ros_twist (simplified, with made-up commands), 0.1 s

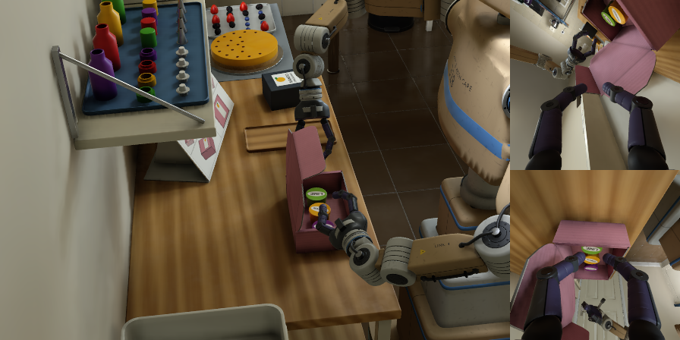R 426 -129 114, 1 50 -86, -100 0 -1, 26, tips 0 -23 147, 0 20 147. L 436 163 186, 18 -98 -8, 75 19 -63, 23, tips 0 20 146, 0 -20 147. Base. Camera 660 1454 1237, -4 -81 -59, -99 9 -6

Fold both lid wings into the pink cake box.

right_twist: {linear: {x: 0.042, y: -0.082, z: 0.071}, angular: {x: 0.71, y: 0.03, z: -0.08}}
right_gripper: {position: 0.023}
right_thumb: {thumb_x: 0.000, thumb_y: 0.000, thumb_z: 0.000}
right_index: {index_x: 0.000, index_y: 0.000, index_z: 0.000}
left_twist: {linear: {x: 0.024, y: 0.053, z: 0.005}, angular: {x: 0.57, y: -0.44, z: -0.20}}
left_gripper: {position: 0.023}
left_thumb: {thumb_x: 0.000, thumb_y: 0.000, thumb_z: 0.000}
left_index: {index_x: 0.000, index_y: 0.000, index_z: 0.000}
cmd_vel: {linear: {x: 0.000, y: 0.000}, angular: {z: 0.00}}
